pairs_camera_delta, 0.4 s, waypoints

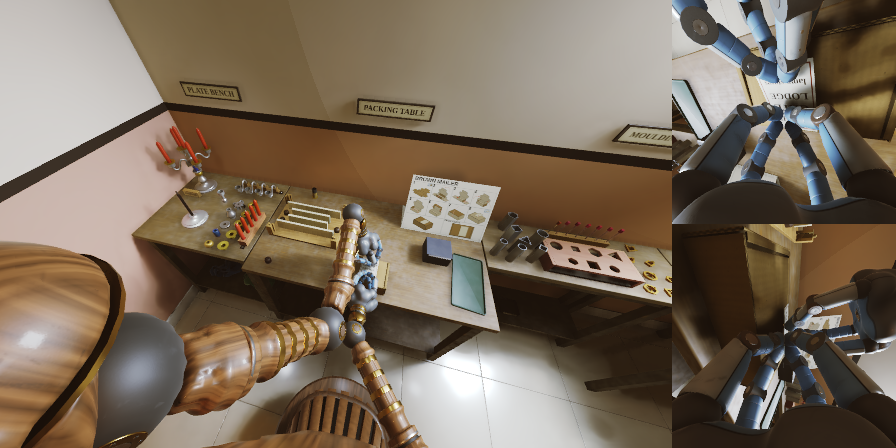R 131 226 969, 27 -48 83, 74 -46 -50, 3, tips 0 -11 179, 11 1 179, 0 12 178, -11 0 179. L 162 169 1018, 34 73 59, -89 45 -3, 10, tips 0 15 179, 15 0 179, 0 -15 179, -15 0 179. Base. Camera 1756, 0 -66 -75

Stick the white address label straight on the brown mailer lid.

R: position x=-1 y=+0 z=+0 rotation rx=-0.1 ry=+0.0 rz=+0.0 grip=-3 thumb thumb_x=+0 thumb_y=+8 thumb_z=-4 index index_x=-13 index_y=+0 index_z=-8 middle middle_x=+0 middle_y=-11 middle_z=-7 ring ring_x=+9 ring_y=-2 ring_z=-5 | L: position x=+0 y=+13 z=+14 rotation rx=+0.1 ry=+0.0 rz=-0.1 grip=-1 thumb thumb_x=+0 thumb_y=+0 thumb_z=-1 index index_x=+0 index_y=+0 index_z=+0 middle middle_x=+0 middle_y=+0 middle_z=+0 ring ring_x=+0 ring_y=-1 ring_z=-1 | base forward=+0 left=+0 turn_left=+0.0
